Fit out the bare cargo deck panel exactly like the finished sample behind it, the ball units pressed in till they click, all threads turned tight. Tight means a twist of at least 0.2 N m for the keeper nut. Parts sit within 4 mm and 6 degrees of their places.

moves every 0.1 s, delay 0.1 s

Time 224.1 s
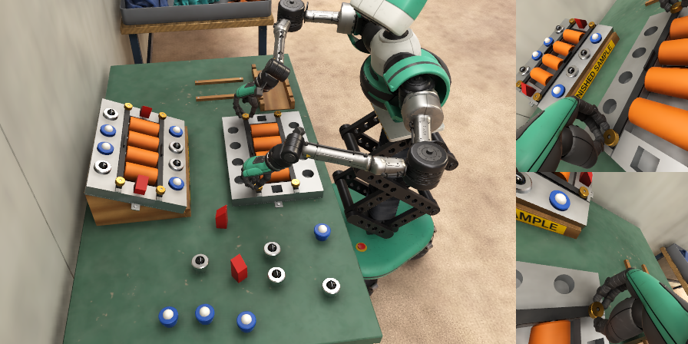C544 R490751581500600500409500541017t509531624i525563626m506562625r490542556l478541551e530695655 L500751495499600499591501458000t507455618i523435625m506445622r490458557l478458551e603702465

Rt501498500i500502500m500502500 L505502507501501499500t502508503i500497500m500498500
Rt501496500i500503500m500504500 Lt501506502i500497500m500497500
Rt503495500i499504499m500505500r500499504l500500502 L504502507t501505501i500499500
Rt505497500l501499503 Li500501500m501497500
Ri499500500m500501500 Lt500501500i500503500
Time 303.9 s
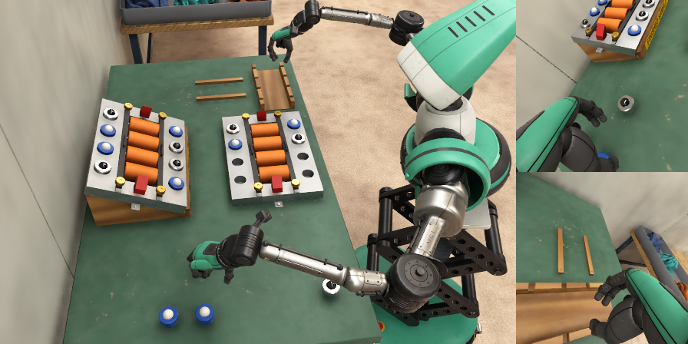C544 R521729636500600500412500548027t514525624i524568626m506567626r490540565l479539559e627694627 L473739409501600501587500451056t515489624i524418625m506418625r490460566l478461560e575704382

L485512466
L493510484
L498504495
hold
hold
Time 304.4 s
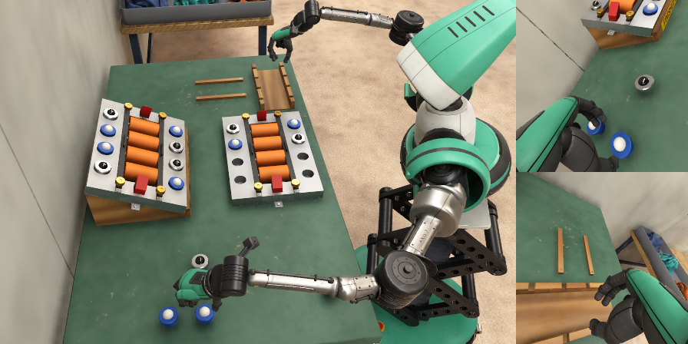C544 R521730636500600500412500548027t514525624i524568626m506567626r490540565l479539559e627694627 L467744396501600500588500452056t515489624i524418625m506418625r490460566l478461560e570705385

hold
L500500500
hold
L500500501
hold
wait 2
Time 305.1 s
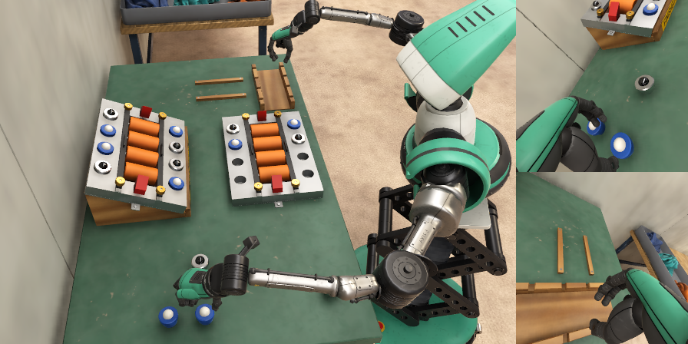C544 R521730636500600500412500548027t514525624i524568626m506567626r490540565l479539559e627694627 L467744397500600500588500452056t515489624i524418625m506418625r490460566l478461560e570705385

L502515500
L503530499
L503535499500499500500
L501527500
L500515501
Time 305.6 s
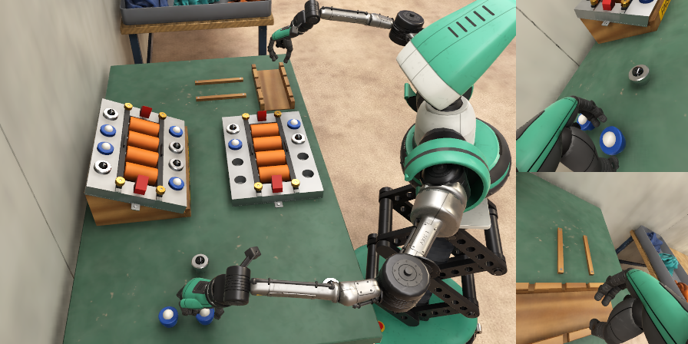C544 R521730636500600500412500548027t514525624i524568626m506567626r490540565l479539559e627694627 L468754396500600500588500453056t515489624i524418625m506418625r490460566l478461560e572706384

L500505500
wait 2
L500500500
Lt500496500i500503500m500503500
Lt500493500i500508500m500508500
Li500505500m500510500
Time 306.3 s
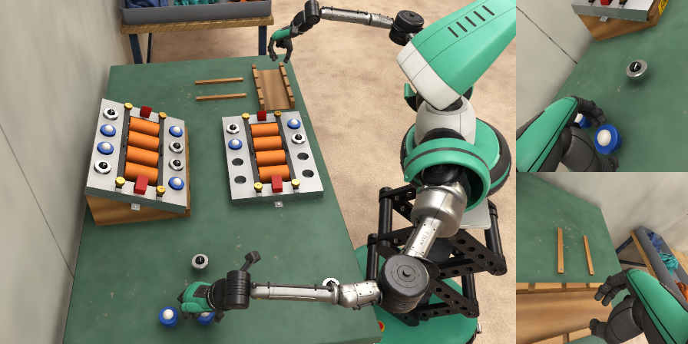C544 R521730636500600500412500548027t514525624i524568626m506567626r490540565l479539559e627694627 L468757397500600500588500453052t515487624i524420625m506420625r490460566l478461560e572707384

Lt500495500i500505500m500505500
Lt500501500i500504500m500501500
Lt500493499i500504499m500503499r500500499l501500499
Lt501484498i499507499m500507498r500500497l501500497
Lt502478495i499509498m500510497
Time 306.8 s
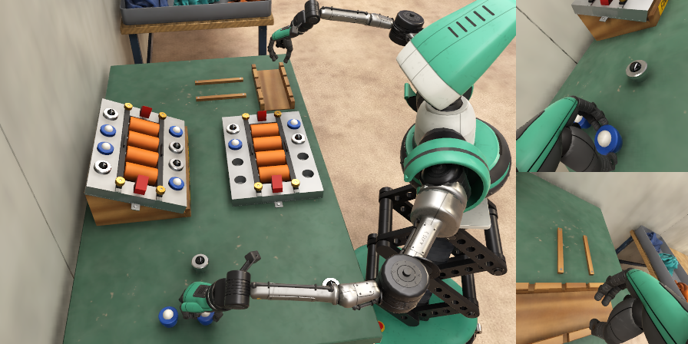C544 R521730636500600500412500548027t514525624i524568626m506567626r490540565l479539559e627694627 L468757397500600500588500453042t515483624i524426625m506426625r490460565l479461560e572707384

L501497501t502479496r500500497l501500497
L501485504t502479495i499512498m500512497r500500497l501500497
L502473512t501486498i499509499m500509498
L504469531500501500500r500500497l500500498
L507472550500503500500t500484497i499509498r500500497l500500498
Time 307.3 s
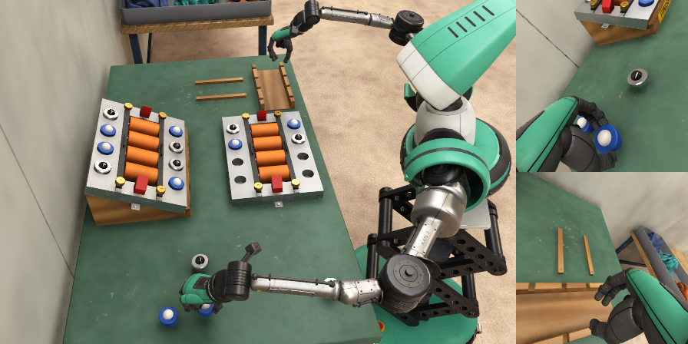C544 R521729636500600500412500548027t514525624i524568626m506567626r490540565l479539559e627694627 L469750400500600500588500453040t515481624i524427626m506427625r490460561l480461555e572706384

L508481562500504500500t501481496i499509498m500509497l500500498
L508489566500504500500t501478495i499510498m500510497r500499498l500499498
L508496567500505500500t502477495e489501507
L508498567500505500500i499511498r499499499l500499499
L509498567500504500500r499499499l500499499
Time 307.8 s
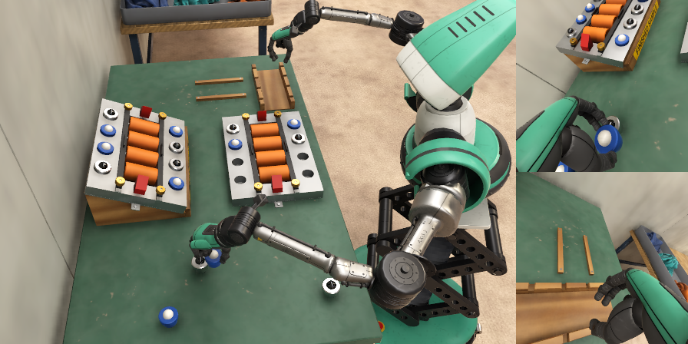C544 R521730636500600500412500548027t514525624i524568626m506567626r490540565l479539559e627695627 L472744432500600500585500447039t515481624i524427625m507427625r491459558l479460552e570706385

L509499568501504500500
L508499568501504500500
L508500567501504500500r500499499l500499499
L509500567500504500500e475504526
L509499567500504500500e474503530
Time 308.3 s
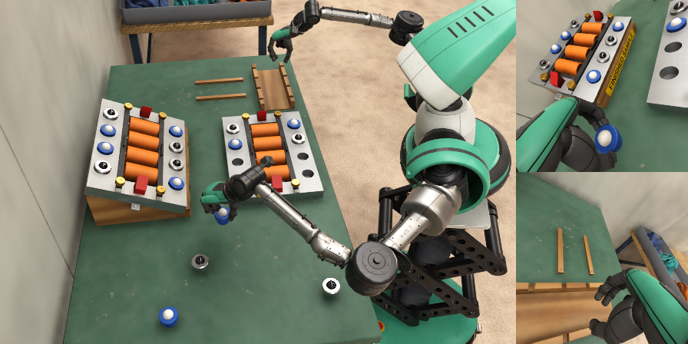C544 R521730636500600500412500548027t514525624i524568626m506567626r490540565l479539559e627695627 L477743466500600500581500441039t515481624i525427626m507427625r490458556l478458551e559709394

L508499567500504500500e474503534
L508500567501504500500e475504538
L509500567501504500500t501484497i498507498m499507498r500499500
L509500567500504500500t502482496i498509498m499508498
L509501566500504500500t502480496i498510498m500509498
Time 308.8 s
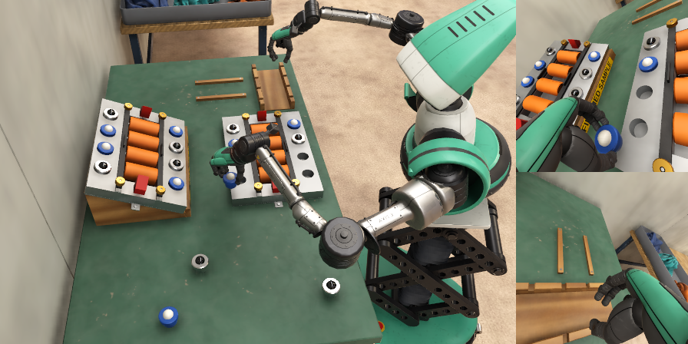C544 R521729636500600500412500548027t514525624i524568626m506567626r490540565l479539559e627694627 L481744500501600500576500435040t515481624i524427625m506427625r490458556l478458551e546711412

L508502564501504501500t502478495i499511498m500510497
L507505552501503501500
L505506537m500511497e493499529
L503504519
hold
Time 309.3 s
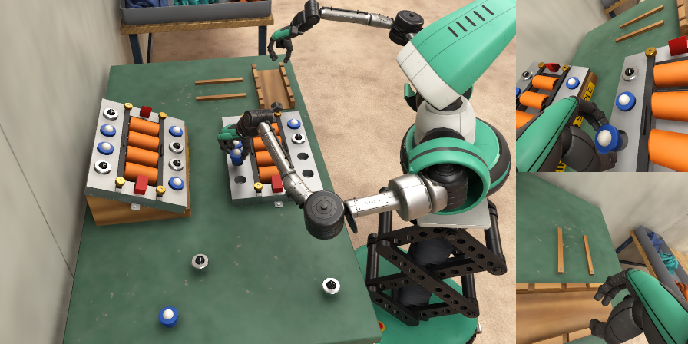C544 R521730636500600500412500548027t514525624i524568626m506567626r490540565l479539559e627694627 L484746527500600500573500432039t516481624i524427625m506427625r490457556l478458551e539712433

L501500500500500500500t501481496i498510498m500509497
Lt501485497i499508499m500507498
L500500500
L500503499
L500507499
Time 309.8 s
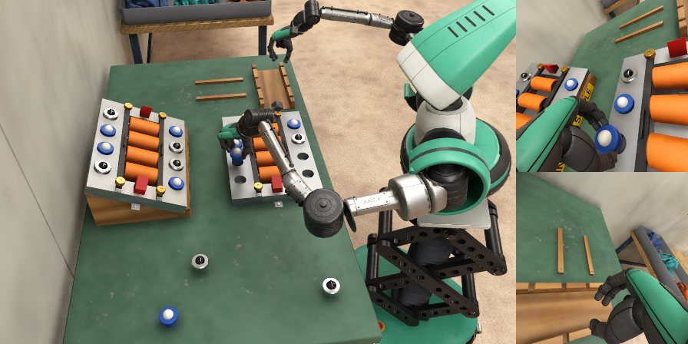C544 R521730636500600500412500548027t514525624i524568626m506567626r490540565l479539559e627694627 L484746527500600500573500432040t516482624i524427626m506427625r490457556l478458551e538712435

L500510499
L499510500
L500510500
L500510500
L500509499
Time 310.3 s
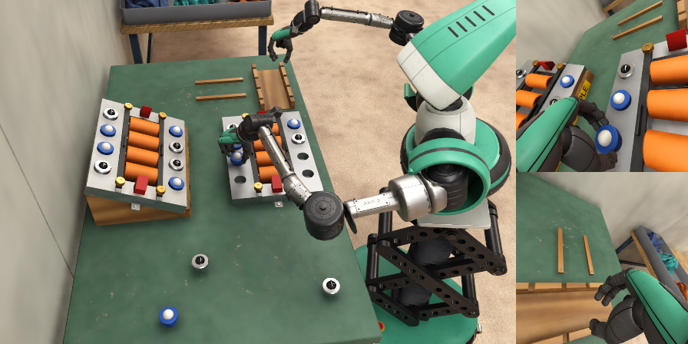C544 R521730636500600500412500548027t514525624i524568626m506567626r490540565l479539559e627694627 L484751527500600500573500432040t516482624i524427626m506427625r490457556l478458551e539714434

L500508499
hold
hold
hold
Lt500492499i499504499m500504499
L501499500t500501500i500501500m500501500
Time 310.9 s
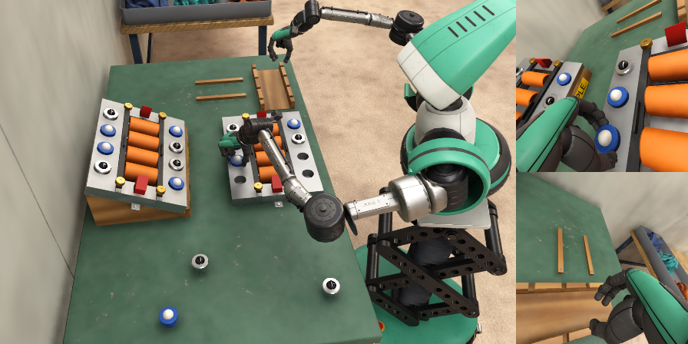C544 R521730636500600500412500548027t514525624i524568626m506567626r490540565l479539559e627694627 L484754527500600500573500432040t516482624i524427626m506427625r490457556l478458551e539715434

Li500499500m500499500
L501497499t500501500i500498500m500498500
L501493499t500501500i500498500m500498500
L501489500t500502500i500497500m500497500
L501490500t500504500i500494500m500494500r500501502l500501503
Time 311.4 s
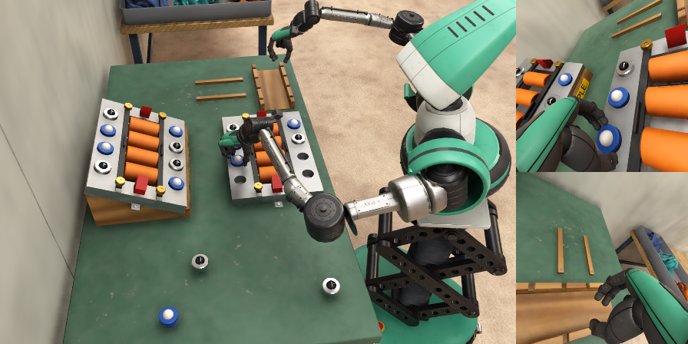C544 R521730636500600500412500548027t514525624i524568626m506567626r490540565l479539559e627694627 L484752527500600500573500432045t516484625i524424626m506425626r490457556l478458551e539715434

L501493500t499496500i499505500m500504500r500503510l501503509
L500496500t499489500i499508500m500508500
L500497500t499494500i500506500m500506500
Lt501485497i499507498m500507497r500499501l500500501
L501500500t500499500i500504500m500503500r500500501
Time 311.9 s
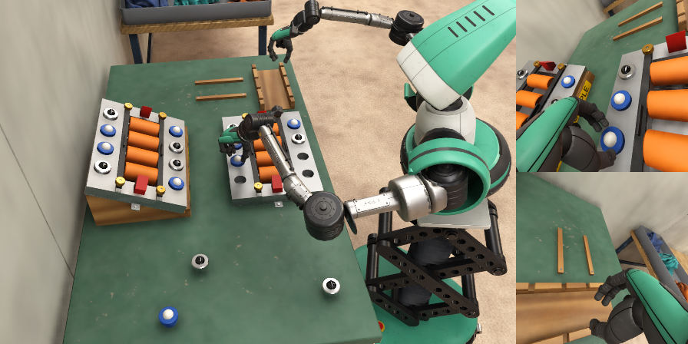C544 R521730636500600500412500548027t514525624i524568626m506567626r490540565l479539559e627694627 L485749527500600500573500432034t515478625i524429626m506429626r490460566l479461559e539714434

Lt500497500i500504500m500504500
L500502500t500495500i500503500m500503500r499500500
Lt502473491i499513496m499513495r500500498l500499498
L500502500t500498500i500502500m500501500r500499500l501500500
L500504500t499508502i501497501m500497502r500500501
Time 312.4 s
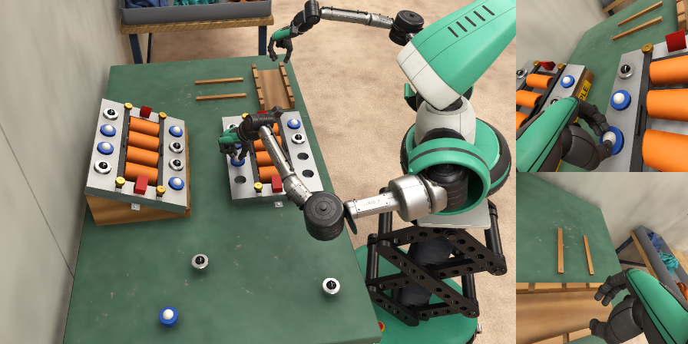C544 R521730636500600500412500548027t514525624i524568626m506567626r490540565l479539559e627694627 L485750527500600500573500432006t516461621i523440624m506439623r490460565l478461558e539714434

L500507500t499514504i501493502m501493503r500500501l500500501
L500509500m500497501l500500501
L501512500499500499500
L501516499499500499500t500506501
L500519499
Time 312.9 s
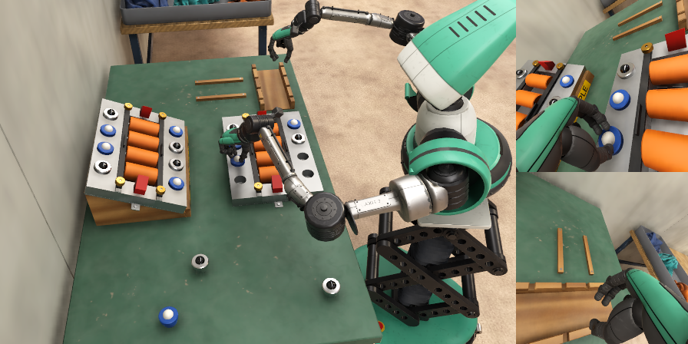C544 R521729636500600500412500548027t514525624i524568626m506567626r490540565l479539559e627694627 L485751527500600501573501432021t515470624i524435625m506434625r490460566l479461560e539715434

L500520499t500506501
Lt500506501i500497501
L500519499t501507501
Lt501508502
L500517498m501498501
L500506498i501496501
L500495496e499493497
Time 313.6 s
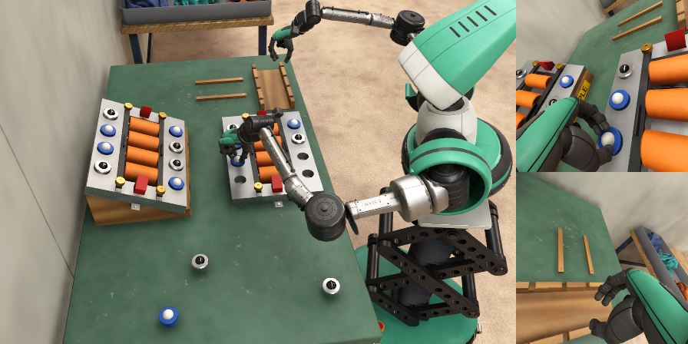C544 R521729636500600500412500548027t514525624i524568626m506567626r490540565l479539559e627694627 L485751527500600501573501432022t514471623i523435625m506434625r490460566l479461560e539715435

L497485484t501508502
L492478469t500501500i500496500m500497500
L489481451t500504499i500493499m500493499
L487489440t500508499i500489500m499488500
L484496435t500510499i500490500m499488500
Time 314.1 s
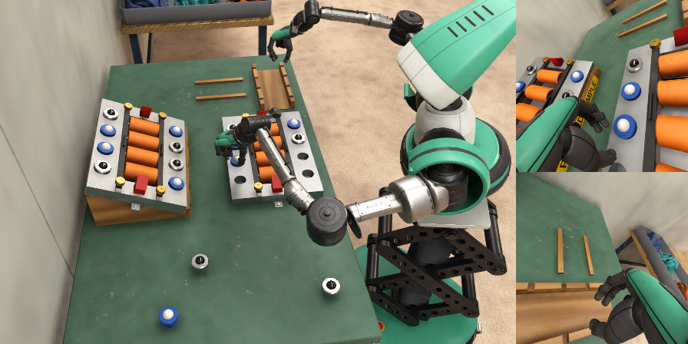C544 R521729636500600500412500548027t514525624i524568626m506567626r490540565l479539559e627694627 L482745516500600500573500432035t515478625i524429626m507430626r490460566l479461560e540712426

L483498435e516496460
L484499435e517495463
L485499435e518496467
L484499435e518497472
L484500434e517497476
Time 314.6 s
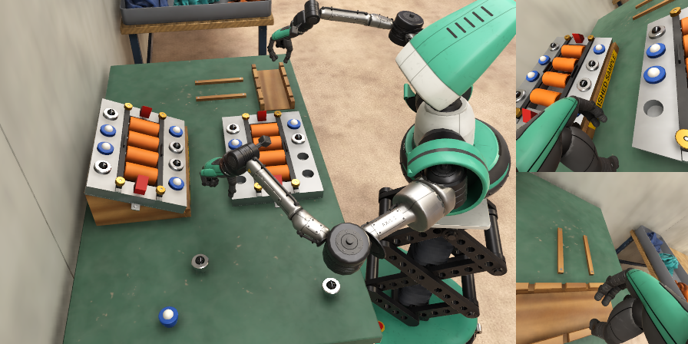C544 R521730636500600500412500548027t514525624i524568626m506567626r490540565l479539559e627695627 L474744483500600500573500432055t515488624i524419626m506418626r490460566l479461560e549711407

L484501434e516497480
L484500435e514496483
L485500436
L485501439
L487500449
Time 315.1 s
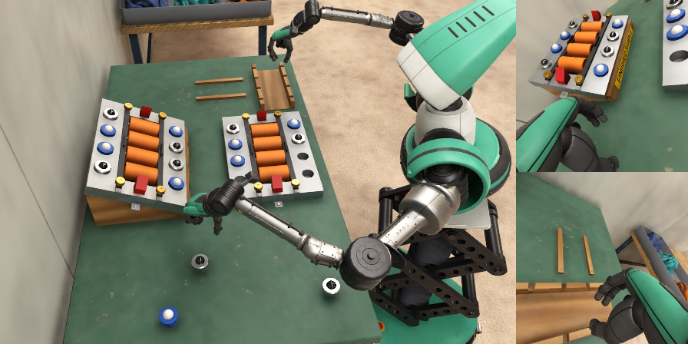C544 R521730636500600500412500548027t514525624i524568626m506567626r490540565l479539559e627695627 L466744450501600500573500432055t515488624i524419626m506418626r490460566l479461560e556709397

L491500463
L496499480
L499500493
hold
hold
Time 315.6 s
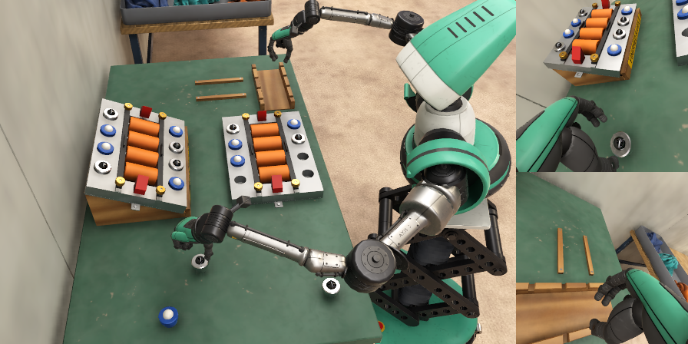C544 R521729636500600500412500548027t514525624i524568626m506567626r490540565l479539559e627695627 L462744433501600500573500432055t515488624i524419626m506418626r490460566l479461560e557709395

L500510501
L501519500500500501500
L501526500
L501526500
L501523500
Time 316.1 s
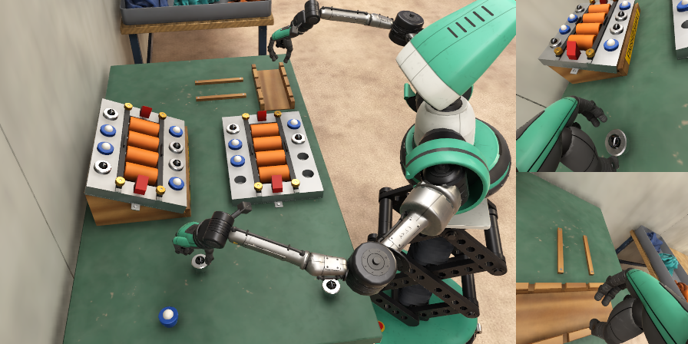C544 R521730636500600500412500548027t514525624i524568626m506567626r490540565l479539559e627695627 L462750433500600500573500432055t515488624i524419626m506418626r490460566l479461560e558711395

L501517500499500500500
L500508500
L500503500
L500500500
hold
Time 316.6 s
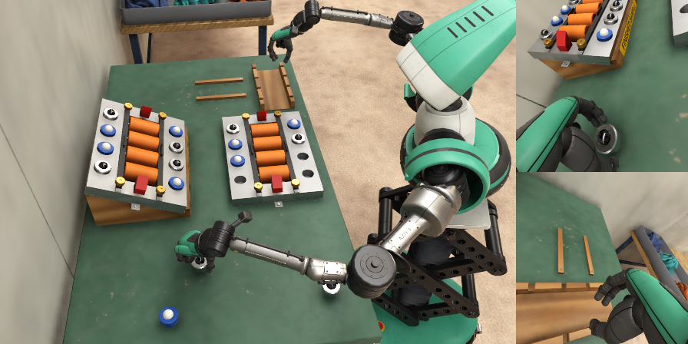C544 R521729636500600500412500548027t514525624i524568626m506567626r490540565l479539559e627695627 L462757433500600499573499432055t515488624i524419626m506418626r490460566l479461560e559713395

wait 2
Lt500494500i500505500m500506500
Lm500511500
Lt500494500i500505500m500505500
Lt500496500i500506500m500505500
Lt500496500m500501500
Li499502499m500503499
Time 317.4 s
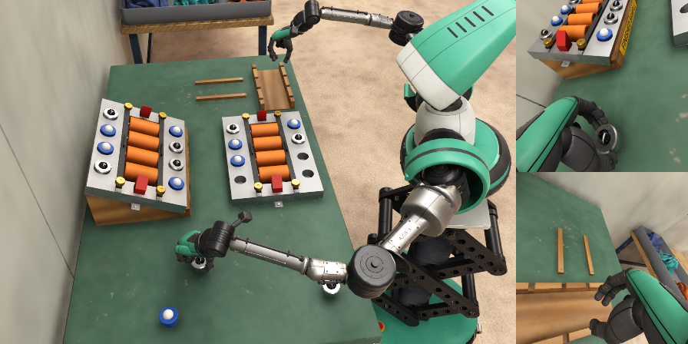C544 R521730636500600500412500548027t514525624i524568626m506567626r490540565l479539559e627695627 L462757433500600499573499432043t515483624i524425626m506425626r490460566l479461560e559713395

Lt501488498i499505499m500506498r500500498l500500498
Lt501480496i499509498m500510497r500500497l501500497
L501491500t501479495i499510498m500510497r500500497
L502475502t501479495i499512498m500512497r500500497l501499497
L507458509r500500497e501485496
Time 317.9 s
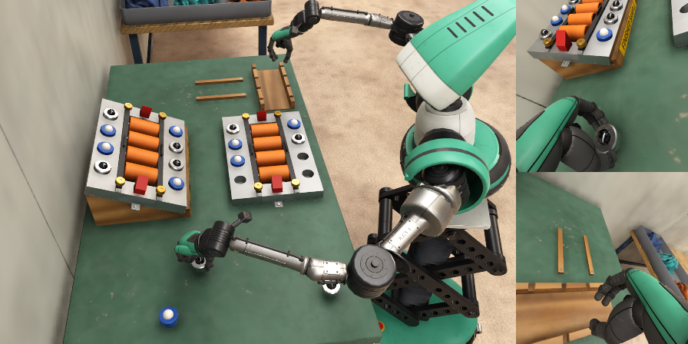C544 R521730636500600500412500548027t514525624i524568626m506567626r490540565l479539559e627695627 L462757433500600499573499432039t515480624i524426625m506427625r490460564l479461557e559713395

L515448520r500500497l500500498
L526451533t502479495r500500497l500500498
L534462545
L539477552r500499497l500499498
L541487556
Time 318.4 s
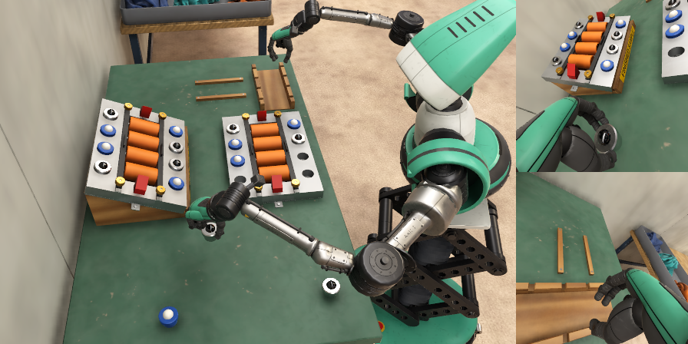C544 R521729636500600500412500548027t514525624i524568626m506567626r490540565l479539559e627695627 L471735446500600499573500432039t515481624i524427626m506427626r490460559l479460554e561706392

L542494556e500498500
L542498557r500499499l500499498e496497503
L542499557e491500508
L543500557
L542499557r499499499
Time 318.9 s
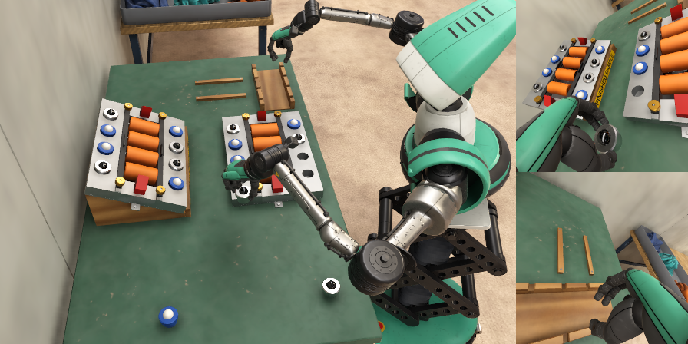C544 R521730636501600500412500548027t514525624i524568626m506567626r490540565l479539559e627695627 L493732474500600499573499432039t515481624i524427626m506427626r490459557l478459551e559706393

L542499557
L543499557
L543499557e475501536
L543501557501500500500e475500541
L542503557e476501547
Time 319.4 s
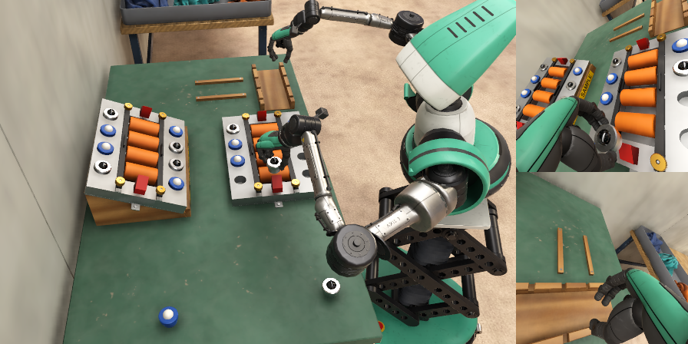C544 R521730636500600500412500548027t514525624i524568626m506567626r490540565l479539559e627695627 L514732503500600499573499432039t515481624i524427626m506427626r490458556l478458551e548708407

L541511556e479505551
L539518553e483507552
L532526542e490510542
L520530526
L509524512
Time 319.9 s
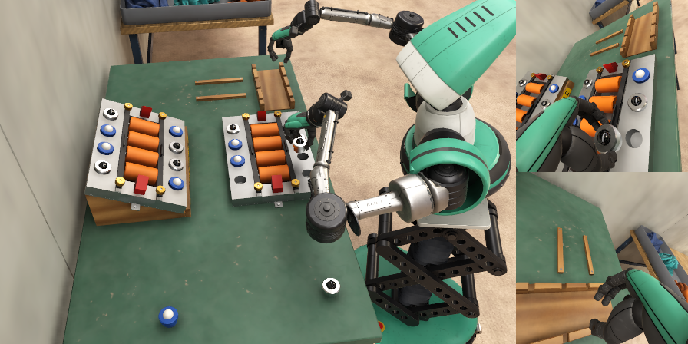C544 R521730636501600500412500548027t514525624i524568626m506567626r490540565l479539559e627695627 L534740530500600499573500432039t516481624i524427626m506427626r490458556l478458551e539710431

L504513503
hold
hold
hold
L500502500
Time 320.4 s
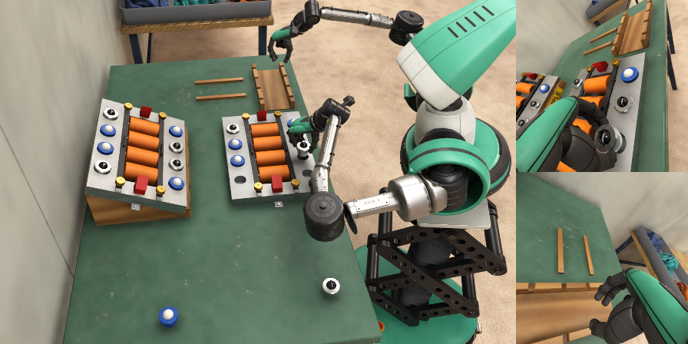C544 R521730636500600500412500548027t514525624i524568626m506567626r490540565l479539559e627695627 L537746533500600499573500432039t516481624i524427626m506427626r490458556l478458551e539713434

L500506499
L500509499
L500509499
L500509500
L501510500
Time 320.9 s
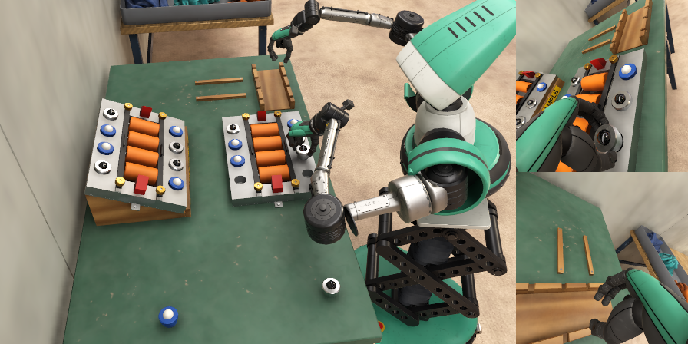C544 R521730636500600500412500548027t514525624i524568626m506567626r490540565l479539559e627695627 L536750533500600499573500432039t516481624i524427626m506428626r490458556l478458551e539715433

L501510500
L500508500
hold
hold
hold
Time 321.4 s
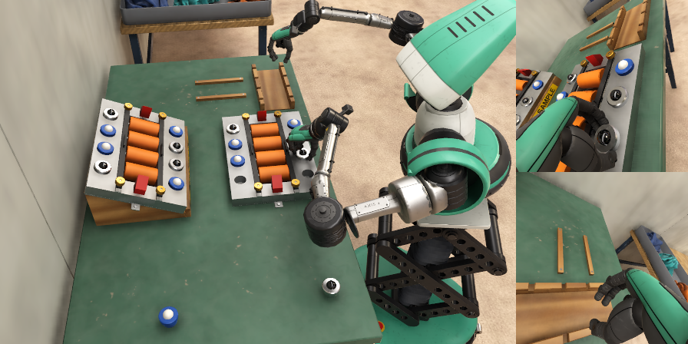C544 R521730636500600500412500548027t514525624i524568626m506567626r490540565l479539559e627695627 L537754533500600499573500432039t516481624i524427626m506428626r490458556l478458551e540717433

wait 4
Lt500489498i499506499m500506498
L501498499501500499500t501500500i500501500m500501500
Lt500501500i500499500m500499500
L501497500t500501500i500498500m500498500
L501493500t500501500i500498500m500498500
L501489500t500502500i500497500m500497500
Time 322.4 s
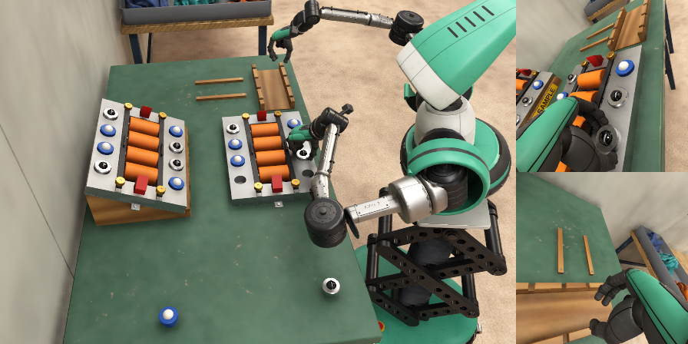C544 R521730636500600500412500548027t514525624i524568626m506567626r490540565l479539559e627695627 L537753533501600500573500432043t516483624i524425626m506425626r490458556l478458551e540717432

L501490500t500504500i500495500m500494500r500500503l500501503
L500494500t499496500i499504500m500504500r500502510l501503509
L500497500t499489500i499508500m500507500
L500498500t499491500m500508500
Lt501487498i499507499m500506498r500500501l500499501
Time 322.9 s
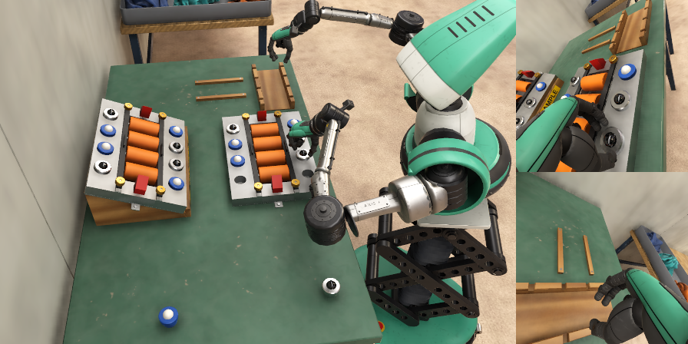C544 R521730636500600500412500548027t514525624i524568626m506567626r490540565l479539559e627695627 L537749533501600500573500432035t515478624i524428626m506428626r490460565l479462559e539716433

Lt500499500i500503500m500503500r500500501
Lt500497499i500503499m500503499r501500500
L500501500t502480494i499511497m500511496r500500498l500500499
L500502500t500501500i500501500m500502500r501500500l500500501
L500503499t500494499i500503500m500503500r500500499l501500500
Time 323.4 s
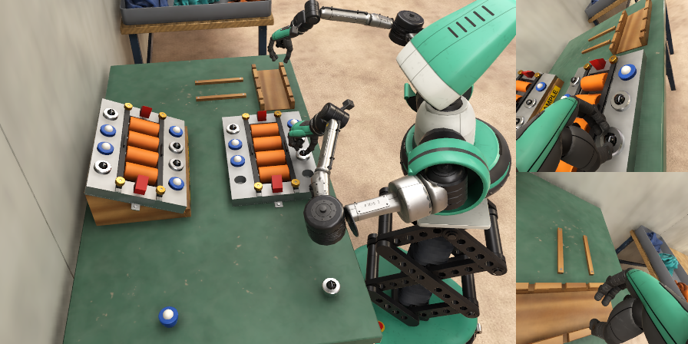C544 R521730636500600500412500548027t514525624i524568626m506567626r490540565l479539559e627695627 L537749533501600500573500432010t516463621i523438624m506438623r490460565l478461559e539716433

L500504499t499511504i501495502m500495503r500500501l501500501
L501506500t499507502m500497501
L501509500
L500511500t500505501e500501499
L500515499499500500500
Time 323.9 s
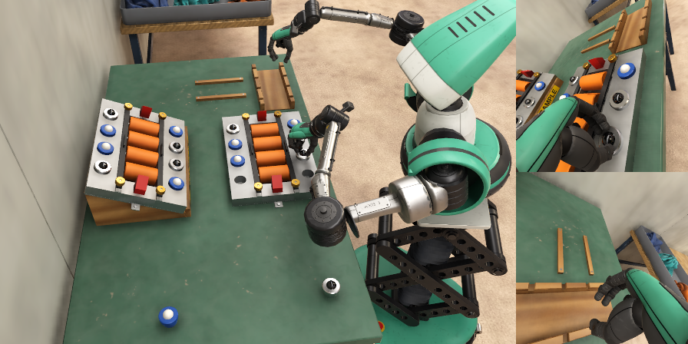C544 R521729636500600500412500548027t514525624i524568626m506567626r490540565l479539559e627694627 L537751533500600501573501432021t515470624i523435625m506434625r490460566l479461560e540717432

L500518499t500505501
L500518499i501498500
L498501501500500500500t501506501i501498500
Lt501506502
Lt501507502
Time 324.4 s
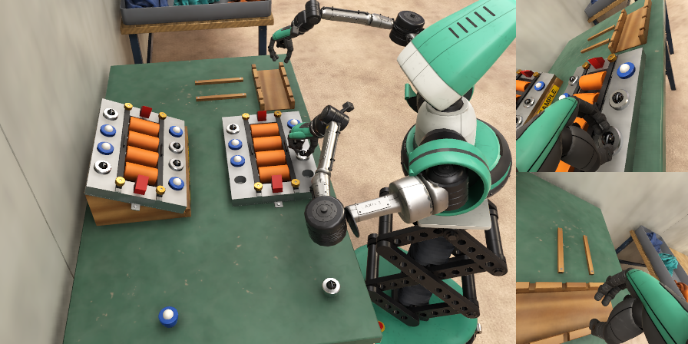C544 R521730636500600500412500548027t514525624i524568626m506567626r490540565l479539559e627695627 L537751534500600501573500432025t515473624i524434625m506434625r490460566l479461560e539716433

Lt500500501
Lt500498500i499501500
hold
L499492497t500499499
L498478492
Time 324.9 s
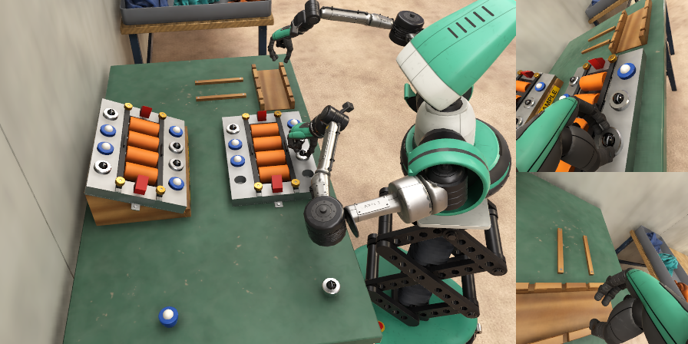C544 R521729636500600500412500548027t514525624i524568626m506567626r490540565l479539559e627695627 L536751534500600501573501432026t515474625i523434625m506434625r490460566l479461560e539716432

L493470476500503500500t500505499i500494500m500494500
L487472455500507500500t500511500i500488500m500488500
L483481438500513500500t500514500i500485500m500486500e525488430
L482490431499518500500m500490500e537488424
R500500499 L486496429499521500500
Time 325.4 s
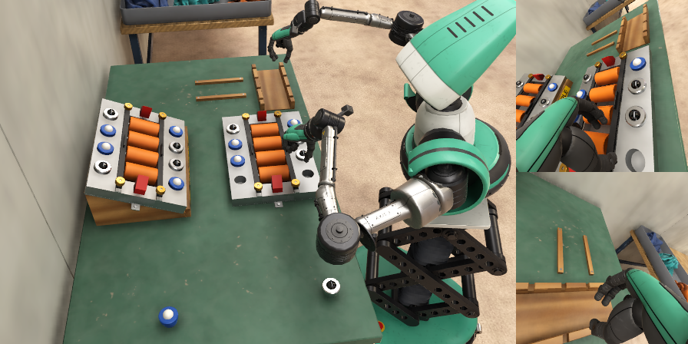C544 R521730636500600500412500548027t514525624i524568626m506567626r490540565l479539559e627695627 L531740514500600501564501423049t515485624i523421625m506421625r490460566l479461560e544711415

L490499429499522500500
L496500429499523500500
L500500428499523500500
L505500428499522500500
L509500429499522499500
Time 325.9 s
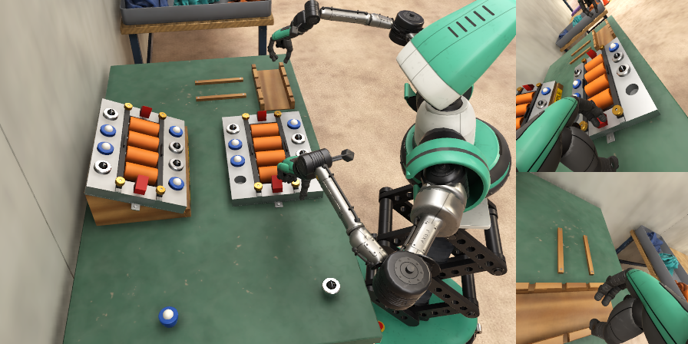C544 R521730636500600500412500548027t514525624i524568626m506567626r490540565l479539559e627694627 L528739478499600501530501405055t515488624i523418625m506418625r490460566l479461560e571704384

L513500430499521499500
L516501430499520499500e551478486
L519501430499519499500e548482491
L521502431499519499500e542488495
L521503432499518499500e537489498
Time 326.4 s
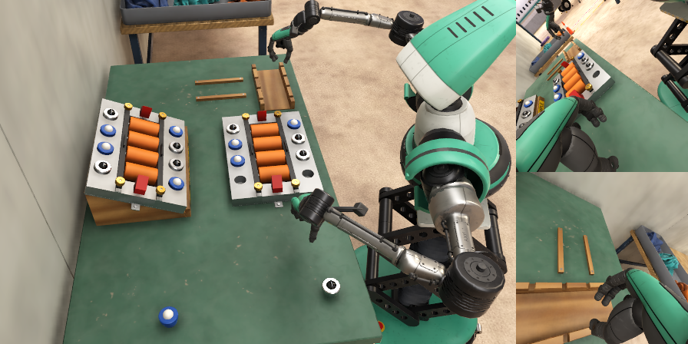C544 R521730636500600500412500548027t514525624i524568626m506567626r490540565l479539559e627695627 L536739443499600501496501400055t515488624i523418625m506418625r490460566l479461560e599693374

L522506433499515498500
L520510442498510498500
L516513456
L510512473499502499500
L504506488
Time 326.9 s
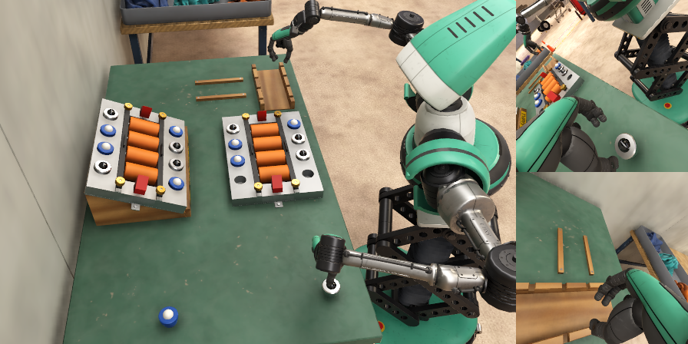C544 R521730636500600500412500548027t514525624i524568626m506567626r490540565l479539559e627695627 L545743415499600500478500402055t515488624i523418625m506418625r490460566l479461560e616688374

hold
hold
L500503501
L501515502
L501528503499500499500
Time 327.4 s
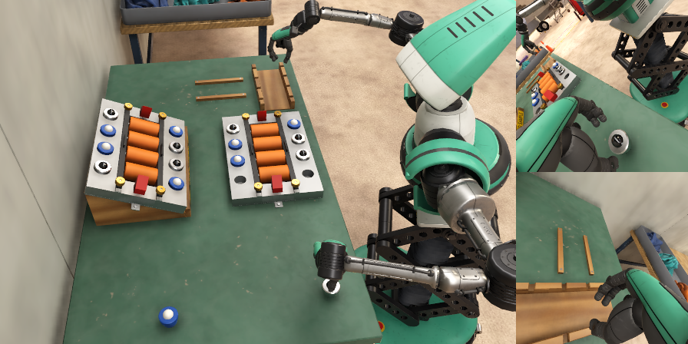C544 R521730636500600500412500548027t514525624i524568626m506567626r490540565l479539559e627695627 L545745414500600500477500403055t515488624i523418625m506418625r490460566l479461560e617687374

L500532502
L499527501
L500515500
hold
L501500500
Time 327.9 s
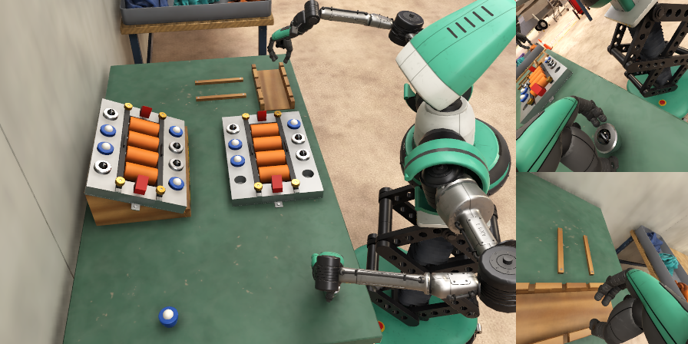C544 R521730636500600500412500548027t514525624i524568626m506567626r490540565l479539559e627695627 L546757414501600499477499403055t515488624i523418625m506418625r490460566l479461560e614688374

hold
Lt500496500i500503500m500503500
Lt500493500i500508500m500508500
Li500510500m500510500
Lt500496500i500505500m500505500
Lt500501500i500499500m501500500
